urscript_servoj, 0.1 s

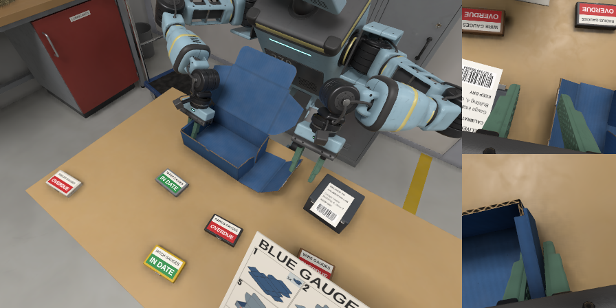R joints 136 27 -112 102 75 -69 -102, 579 -120 23, 37 -5 -93, 0 -100 5, 12. L joints 137 56 -90 110 78 -86 -126, 571 289 157, 44 5 -90, 0 -100 -5, 44. Torso joints 312. Base. Camera 993 371 712, -50 -37 -79, -62 78 3
servoj([2.3799, 0.4764, -1.9548, 1.7857, 1.3172, -1.2117, -1.7753]) # right
rq_move(227) # right
servoj([2.3838, 0.9745, -1.5630, 1.9253, 1.3678, -1.4949, -2.1979]) # left
rq_move(154) # left
set_torso([0.312])
set_base([0.000, 0.000, 0.0000])

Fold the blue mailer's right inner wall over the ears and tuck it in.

servoj([2.3656, 0.4465, -1.9939, 1.7969, 1.2183, -1.2202, -1.6945]) # right
rq_move(234) # right
servoj([2.3417, 0.9912, -1.5749, 1.9083, 1.3324, -1.4506, -2.2223]) # left
rq_move(209) # left
set_torso([0.311])
set_base([0.000, 0.000, 0.0002])
